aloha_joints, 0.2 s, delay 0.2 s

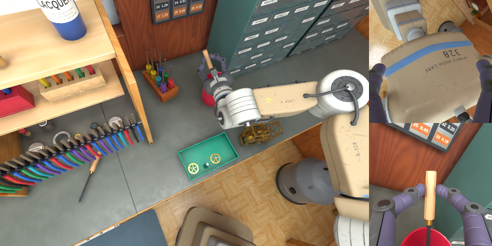R joints 124 67 -136 104 -73 -75 -113, 456 -675 187, 54 -83 -12, -74 -54 40, 11, tips 0 -14 146, 0 13 147. L joints 156 17 -131 92 14 86 -38, 252 69 341, -39 -33 -86, -4 -93 37, 126, tips 0 75 146, 0 -74 147. Torso joints 584. Camera 413 -217 664, 7 -39 -92, -94 -34 8
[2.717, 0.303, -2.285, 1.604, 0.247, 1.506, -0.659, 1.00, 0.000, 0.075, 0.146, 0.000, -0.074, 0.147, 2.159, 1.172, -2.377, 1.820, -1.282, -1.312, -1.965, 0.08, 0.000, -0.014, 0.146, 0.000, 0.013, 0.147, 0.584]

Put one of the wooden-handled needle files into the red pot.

[2.717, 0.304, -2.285, 1.603, 0.248, 1.507, -0.659, 1.00, 0.000, 0.075, 0.146, 0.000, -0.074, 0.147, 1.780, 1.227, -2.214, 1.836, -1.160, -1.674, -1.809, 0.00, 0.000, -0.009, 0.145, 0.000, 0.007, 0.145, 0.584]
